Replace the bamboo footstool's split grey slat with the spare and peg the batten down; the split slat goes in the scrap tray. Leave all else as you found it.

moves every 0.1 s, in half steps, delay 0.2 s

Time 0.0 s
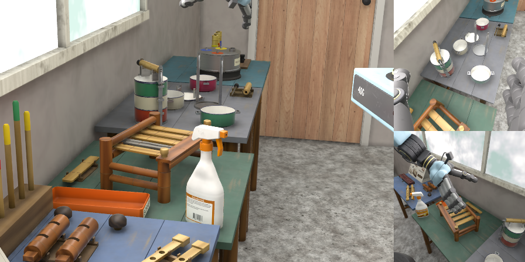C518 R515556691473556578596519520153t500408676i530590678m500590678r470590678e590432583

hold
Ri500503499r500503499
Ri500513494r500513494
Ri500520490r500520490
Ri500528483r500528483
Ri500521485r500521485
Ri500511491r500511491
Ri500505496r500505496
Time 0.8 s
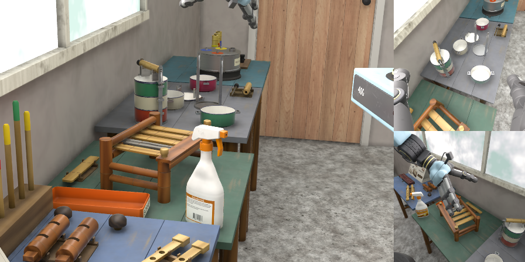C518 R515556691473556578596519520153t500407676i530619662m500590678r470619662e590432583

hold
Ri500507494r500507494
R500510497496494495500t500504500m500497500
R500526493492484487500t500507500m500493500
R498542489488476482500t500510500m500490500
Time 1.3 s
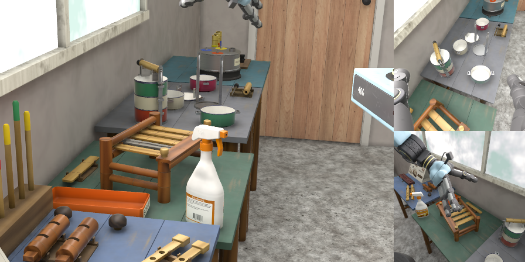C518 R515557691473557577596518521153t500408676i530624658m500589678r470624658e590432584

R499548487487472481500t500510499m500490499
R498548486485472480500t500510499m500490499
R499548487485472480500t500508500m500490500
R496550485483470478500t500506500m500490500
R498554486485470477500t500506500m500489500
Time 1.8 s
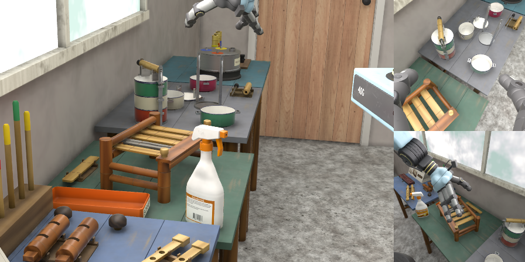C518 R514569687467570564591505541127t500423676i530625657m500573678r470625657e587433586

R496556485485472480500t500507500m500489500
R494558484485472480500t500508500m500489500
R497560483485472480500t500508499m500489500
R494560481483470478500t500508500m500489500
R495562482483472478500t500508500m500488500
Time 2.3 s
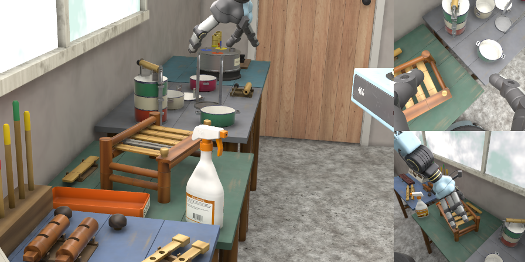C518 R513583683468583546578495562100t500433676i530625657m500556678r470625657e579436593

R494562484483472478500t500509500m500488500
R493562483485472480500t500510500m500488500
R493560483485470480500t500510500m500489500
R494560484485470480500t500509500m500489500
R495558487485472480500t500509500m500495500
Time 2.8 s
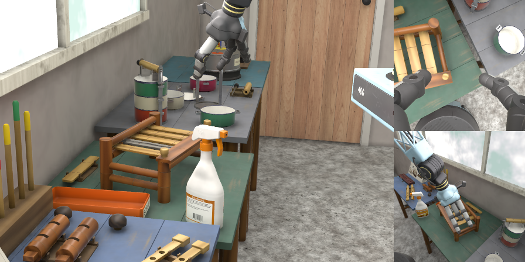C518 R512599678475593528559492580071t500445676i530625657m500539678r470625657e567443600

R495552487485472480500t500510500m500495500
R494548488485472480500t500511500
R493546490485470480500t500512500
R493544490485470480500t500504500
R494542491487472481500t500507498i500498502m500488497r500498502
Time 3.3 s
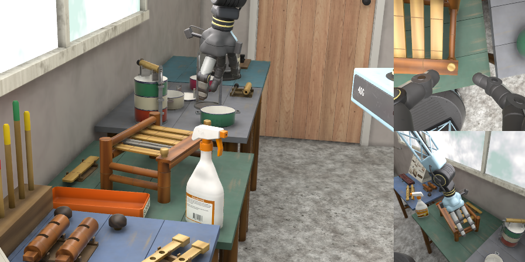C518 R511612675488599511535494593049t500459676i530625657m500531678r470625657e555452607

R494540491485474482500t500502500i500499500m500499500r500499500
R496532492489480488500t500505500m500502501
R498516496495490494500t500506499i500500499m500496499r500500499
Rt500503500m500503500
R502498501500500500500i500503497r500503497
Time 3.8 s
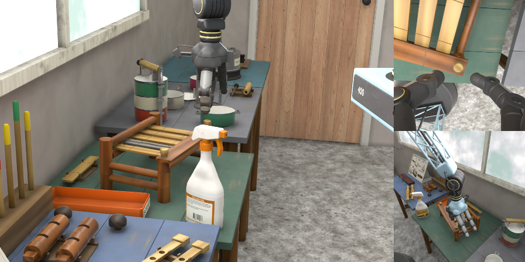C518 R510621672500600500516500599039t500466676i530619662m500528678r470619662e546461611

Ri500503497m500505501r500503497
R500502500t500501501i500507494m500499501r500507494
R500504497t500504500m500496500
R498510499t500505500
R500512500t500505500i500503497m500497500r500503497
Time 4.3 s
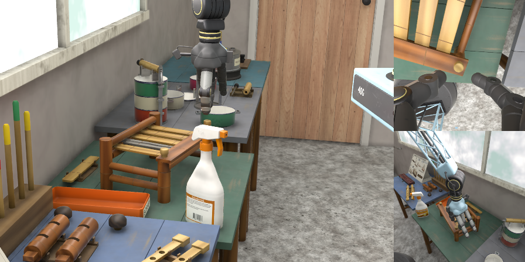C518 R510621672500600500516500599037t500468676i530622660m500528678r470622660e546461611

R500512500t500505499i500499500m500492498r500499500
R501510498t500501500i500500499m500499500r500500499
R498512499t500505499i500502498m500494499r500502498
R500512500t500500501i500505496m500502501r500505496
R500512500m500502501
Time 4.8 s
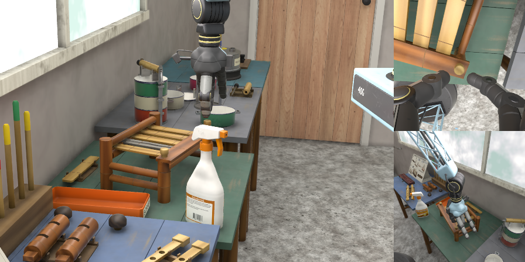C518 R510624672500600500516500599026t500473675i530620661m500522677r470620661e544463612

R501512498t500499500
R500512497
R498512499
R500512500
R500512500500498500500
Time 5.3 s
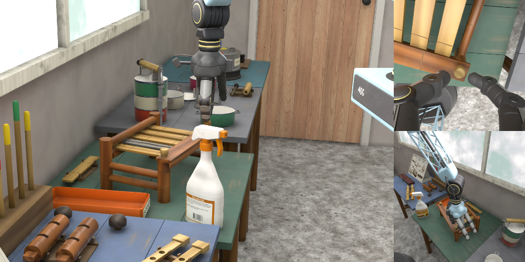C518 R510627672500600500516500599027t500474676i530625657m500524678r470624657e543464614

R500510500
R500510500
R500510500
R500512500
R500512500
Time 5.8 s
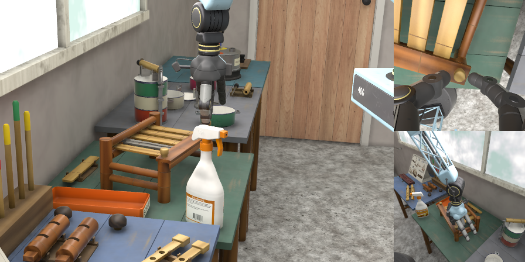C518 R510630672500600500516500599027t500474676i530625657m500524678r470625657e542466615

R500512500
R500510500
R500510500
R500510500
R500500500
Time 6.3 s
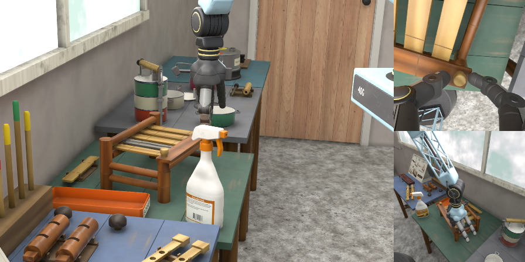C518 R510633672500600500516500599027t500474675i530625657m500524678r470625657e541468616

Rt500499501
hold
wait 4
R500498500t500503500m500496500
R500496500t500507500m500493500
R500496500500496500500t500510500
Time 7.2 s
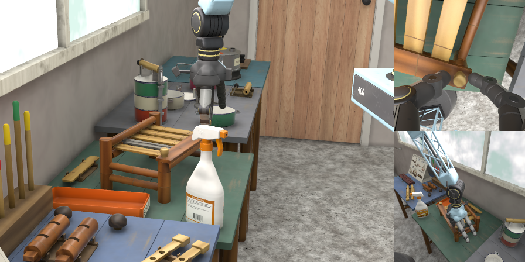C518 R510633672500600500516500599027t500474676i530625657m500524678r470625657e541468616

R502498501500490500500t500505500m500495500
R500498500500484500500t500501500m500498499
R500498500500476500500t500507497i500498501m500487495r500498501
R500500500500454500500t500515493i500495504m500476489r500495504
R501500498500430500500t500521490i500493506m500468484r500493506
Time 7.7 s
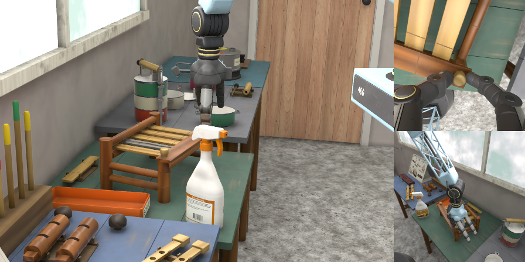C518 R510632672500600500508500600018t500479676i530624657m500520679r470624657e542467617

R501496498500406500500t500520491i500492506m500469485r500492506
R500496500500390500500i500492506r500492506
R500496500500382500500i500492506r500492506
R500494500500380500500i500492505r500492505
R500494500497380500500i500492505r500492505
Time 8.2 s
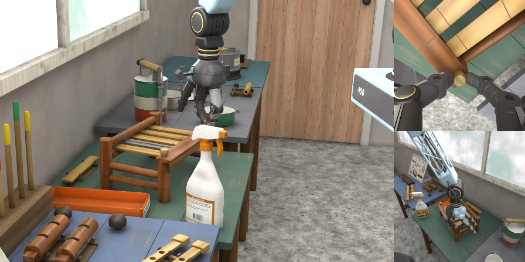C518 R510632672500600500439500579014t500481675i530614665m500518678r470614665e550465625

R500494500497380500500i500492505r500492505
R500494500497382500500i500492505r500492505
R501494498500396500500i500492504r500492504
R500494500500474500500
R500496500500558500500i500496502r500496502
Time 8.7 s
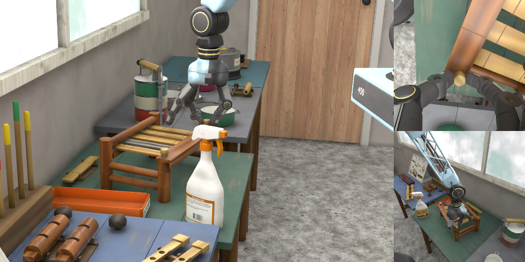C518 R510632672500600500401500488014t500481675i530602673m500518678r470602673e560465637

R498494499500610500500i500496501r500496501
R500494500500622500500
R500494500500622500500
R500494500501620498500
R501494498501620498500
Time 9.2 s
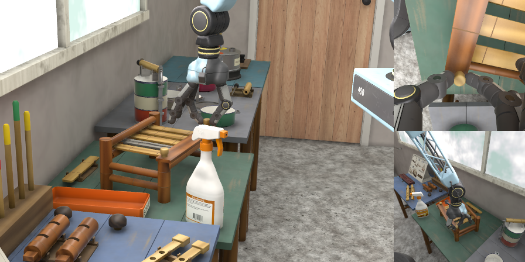C518 R510631672500600500411500545014t500481675i530594676m500518678r470594676e553464629

R500494500503620500500
R502494501503618500500
R500494500500610500500
R500494500500574500500
hold
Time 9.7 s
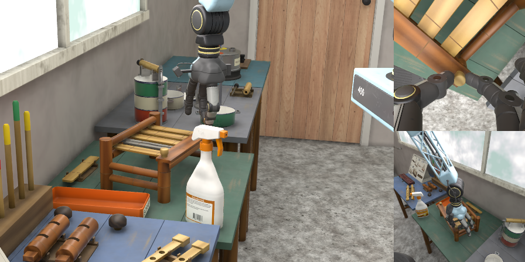C518 R510631672500600500494500600014t500481675i530594676m500518678r470594676e543466617

hold
hold
R501496498500458500500
R501494498500418500500
R502494501500396500500
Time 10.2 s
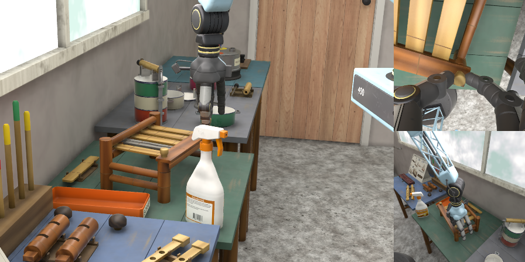C518 R510631672500600500515500599014t500481675i530594676m500518678r470594676e542466616

R500492500498396499500
R500492500498396499500
R500492500499396502500
R501494498499394502500
R501492498500394500500
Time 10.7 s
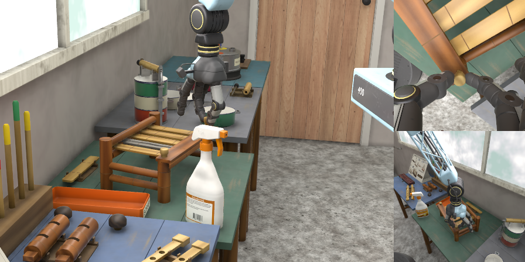C518 R510630672501600500433500574014t500481675i530594676m500518678r470594676e551464625

R501492498498396499500
R500492500498396499500
R502494501498396499500
R500494500499408502500
R500494500499468502500
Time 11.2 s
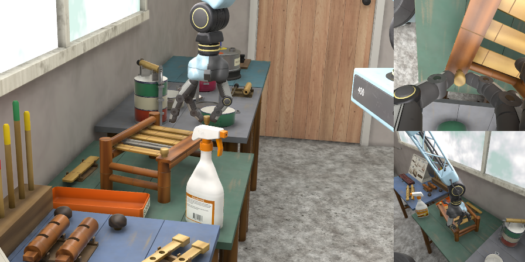C518 R510629672500600500400500492014t500481675i530594676m500518678r470594676e560463635

R500494500500536500500
R498494499500578500500
R501492498500586500500
R502492501500586500500
R500494500501580498500
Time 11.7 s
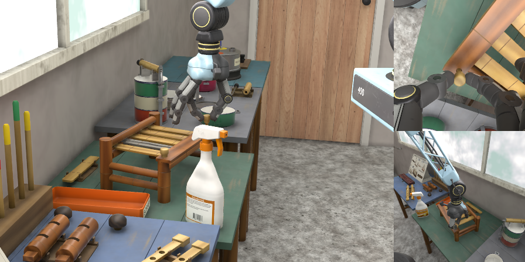C518 R510628672500600500400500497014t500481675i530594676m500518678r470594676e559462633

R498500499501552498500
R500500500
R503498500500502500500
R501498498
hold
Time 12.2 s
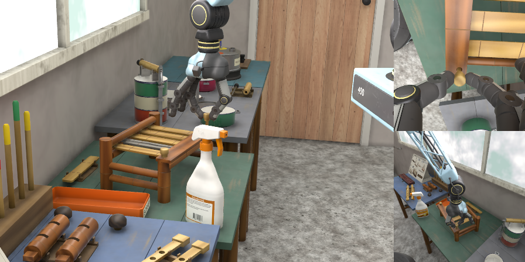C518 R510627672500600500409500542014t500481675i530594676m500518678r470594676e556462628

hold
Rt500515494m500476490
Rt500505498m500492497
Rt500499500m500500501
Rm500501500
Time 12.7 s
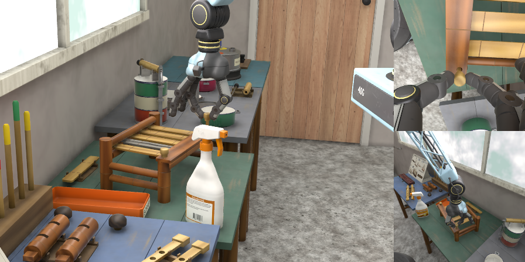C518 R510627672500600500409500541015t500481675i530594676m500518678r470594676e556462628

Rt500499500
Rt500499500m500500499
Rt500497500i500504498m500502499r500504498
Rt500495500m500504499
Rt500496500
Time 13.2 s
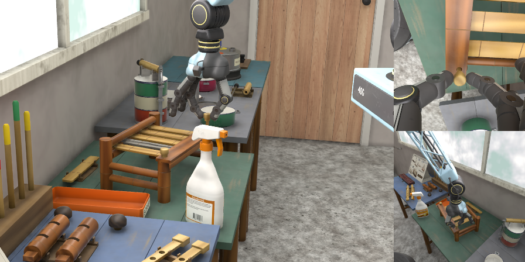C518 R510627672500600500409500541020t500478675i530595676m500521678r470595676e556462628

Ri500513493m500502500r500513493
Ri500518490r500518490
Ri500521487r500520487
Ri500515490r500515490
Ri500509493
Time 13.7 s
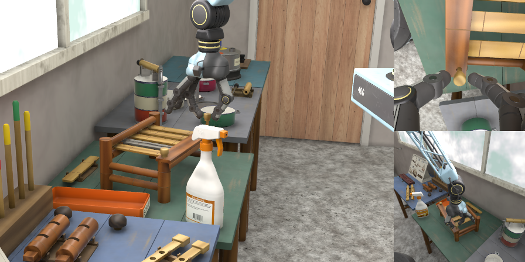C518 R510627672500600500409500541027t500474676i530614665m500524678r470614665e556462628

Ri500505496r500505496
Rr500502498
R498486496t500495500m500504500
R496464492t500493500m500507500
R486460468r500501499
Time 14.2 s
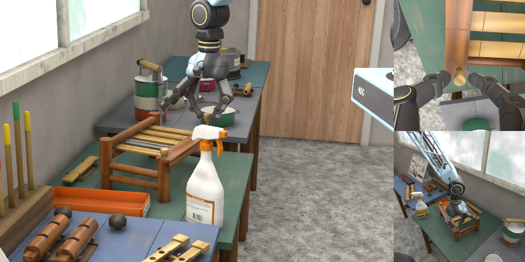C518 R510627672500600500409500541028t500473676i530625657m500525678r470624658e556461627

R470480432
R456504400500502500500
R450512391
R452508391500500503500
R451504392499498502500
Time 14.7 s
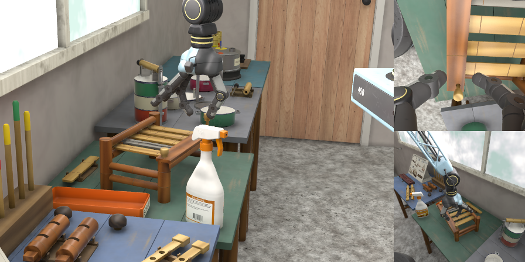C518 R502623655500600500409500542040t500467676i530624657m500531678r470625657e553457616

R451500392
R451500392
R451502392
R450502394
R454502402
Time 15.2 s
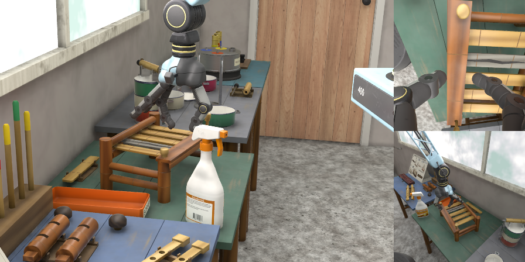C518 R490623628499600500409499541040t500467676i530624657m500531678r470625657e546457600

R462502419501500498500
R475502446
R487502474
hold
hold
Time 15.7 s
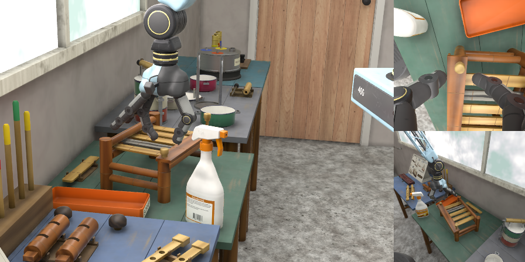C518 R482624610500600501409500541040t500467676i530624657m500531678r470625657e541458589

hold
R500514500t500501500m500499500
R498530499497498500500t500504500m500496500
R498540499
R499536502t500504500m500496500
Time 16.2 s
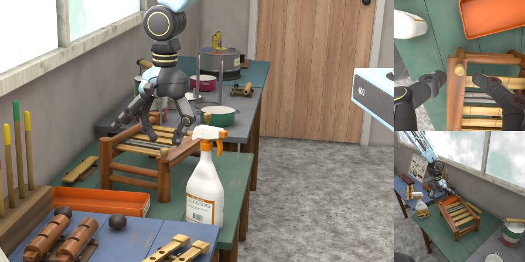C518 R482627610500600500409500541038t500468676i530624657m500530678r470625657e540460590

R502522501t500504500m500496500
Rt500504499m500494499r500498501
Rt500500501m500500501r500501500
Rt500501500m500498500r500501500
Rt500508498i500497502m500488497r500497503
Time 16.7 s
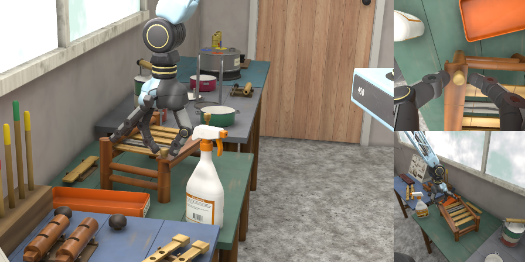C518 R482632610500600499409500540027t500473675i530624657m500524677r470623658e537463592

Rt500502500i500500499m500498500r500499501
R500500500t500504501m500497501
R500502500500504500500t500502501i500503498m500504501r500504496
R500502500500508500500t500504501
R500502500500512500500t500502500
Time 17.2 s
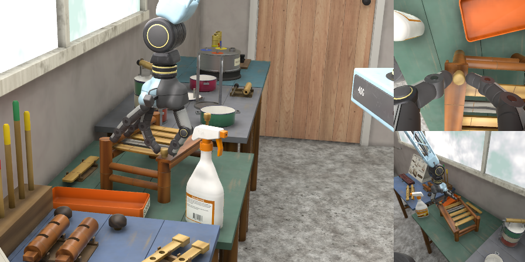C518 R482632610500600499409500541020t500477676i530624657m500520678r470621660e537463592

R500500500500516500500t500507497i500496503m500487496r500502498
R500500500500532500500t500514494i500494505m500475491r500499501
R500500500500552500500t500520491i500493506m500469486r500496504
R500498500501576498500i500492506m500472487r500493505
R500496500501594498500i500492506m500472487r500493505
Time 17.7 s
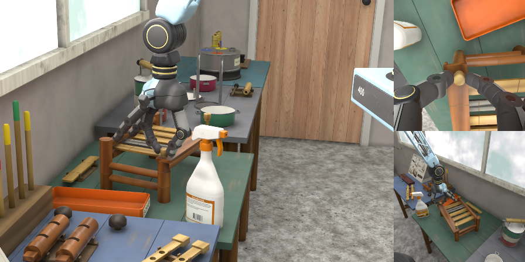C518 R482632610500600499421500561014t500480675i530620661m500517677r470618663e536463589

R501494498503604500500i500492506r500492505
R501494498502608501500i500492505r500492505
R501494498500608500500i500492505r500492505
R500494500500608500500i500492505r500492505
R499494502500608500500i500492505r500493504
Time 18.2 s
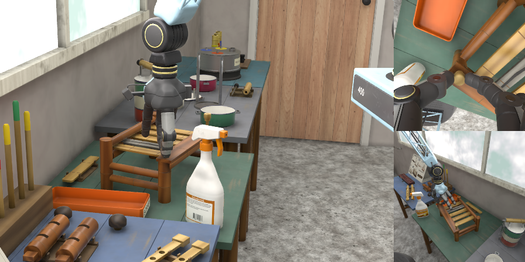C518 R482632610500600499497501600014t500480675i530607670m500517677r470606671e533465576

R500494500503608500500i500492504
R500494500
R500494497500484500500
R500496500499418502500i500497501r500498501
R500494503500392500500
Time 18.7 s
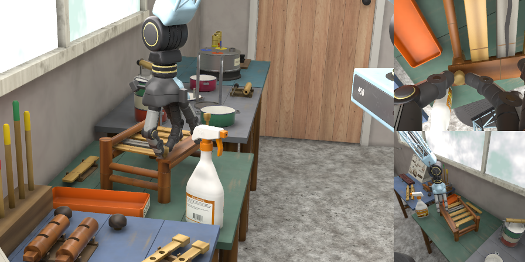C518 R482631610500600500553500585014t500480675i530597675m500517677r470599675e531467566

R500494500500390500500
R500496500498390499500
R500496500497390500500
R500496500500390500500
R500496500500392500500
